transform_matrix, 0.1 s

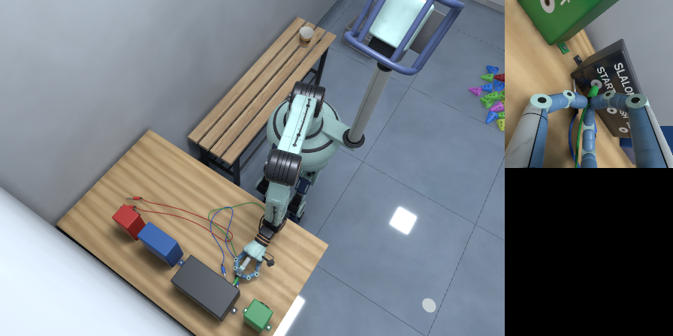R 613 130 45, 93 0 -36, 18 -87 47, 6, tips 0 -11 133, 9 6 133, -10 5 133. Base. Camera 862 332 1551, -39 -25 -89, -57 82 2
matrix: 0.309 0.178 0.934 0.613 0.501 -0.865 -0.001 0.130 0.808 0.469 -0.356 0.045; gripper: 0.006; thumb: 0.000 -0.011 0.133; index: 0.009 0.006 0.133; middle: -0.010 0.005 0.133
base: 0.000 0.000 0.000

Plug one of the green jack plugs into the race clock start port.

matrix: 0.308 0.178 0.934 0.614 0.501 -0.865 -0.001 0.129 0.808 0.469 -0.356 0.045; gripper: 0.000; thumb: 0.000 -0.010 0.133; index: 0.005 0.003 0.133; middle: -0.005 0.003 0.133
